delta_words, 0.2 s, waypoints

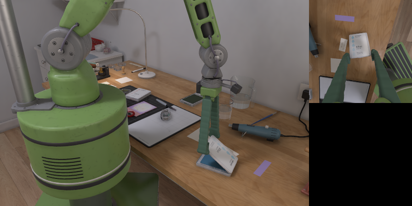R 185 545 797, 3 100 -2, -51 0 -86, 95. Camera 1385, -1 44 90, 100 2 0

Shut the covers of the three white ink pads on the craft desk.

R left 13 down 28 away 7 tipaway 3 tipleft 5 close 2
